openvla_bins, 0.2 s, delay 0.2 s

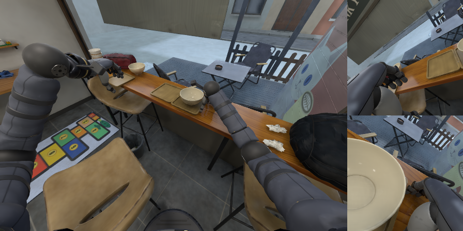R 201 -60 735, -11 65 75, 61 -55 57, 94, tips 15 -7 123, 20 97 126, 4 106 126, -12 107 122, -28 105 102. L -236 -136 480, 8 40 91, -20 90 -38, 60, tips 15 -9 124, 21 -85 125, 4 -84 125, -12 -85 122, -28 -87 109. Base. Head 0 45. Camera 1495, 0 -71 -71

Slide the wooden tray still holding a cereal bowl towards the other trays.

110 120 136 128 128 128 246 128 128 128 128 128 128 128 128 128 128 128 128 128 128 128 128 128 128 128 128 128 161 128 128 128 128 128 128 128 128 128 128 128 128 128 128 128 128 128 128 128 128
